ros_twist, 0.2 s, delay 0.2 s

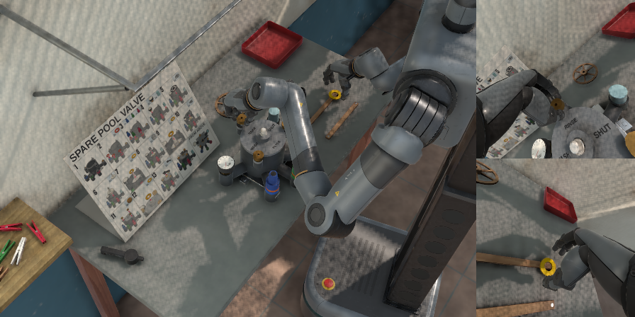R 308 -252 40, 0 1 -100, 77 -64 -1, 62, tips 17 8 123, 27 86 125, 6 86 124, -13 40 67. L 510 62 148, -1 -1 -100, -94 35 0, 21, tips 16 -26 123, 25 -63 125, 6 -63 124, -14 -43 57. Camera 127 1063 1407, 22 -55 -80, -93 -37 0

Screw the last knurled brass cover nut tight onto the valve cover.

right_twist: {linear: {x: 0.000, y: 0.000, z: 0.000}, angular: {x: 0.00, y: 0.00, z: 0.00}}
right_gripper: {position: 0.062}
right_thumb: {thumb_x: 0.000, thumb_y: 0.000, thumb_z: 0.000}
right_index: {index_x: 0.000, index_y: 0.000, index_z: 0.000}
right_middle: {middle_x: 0.000, middle_y: 0.000, middle_z: 0.000}
right_ring: {ring_x: 0.000, ring_y: 0.000, ring_z: 0.000}
left_twist: {linear: {x: -0.001, y: 0.001, z: -0.014}, angular: {x: 0.00, y: 0.00, z: 0.00}}
left_gripper: {position: 0.006}
left_thumb: {thumb_x: 0.000, thumb_y: 0.000, thumb_z: 0.000}
left_index: {index_x: 0.000, index_y: 0.000, index_z: 0.000}
left_middle: {middle_x: 0.000, middle_y: 0.000, middle_z: 0.000}
left_ring: {ring_x: 0.000, ring_y: 0.000, ring_z: 0.000}
